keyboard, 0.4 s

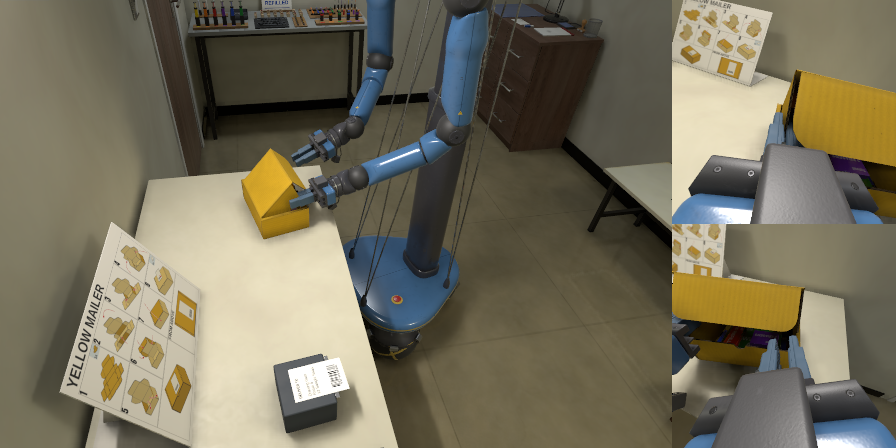R -116 803 1266, -84 29 -46, -53 -25 81, 16. L -117 824 1064, -89 10 -43, -44 -2 90, 6. Base. Camera 929, 1 65 76, 100 -2 0

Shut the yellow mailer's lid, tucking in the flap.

R> d9 r19 s14 i21 q8 l4 z40 L> a1 f1 x6
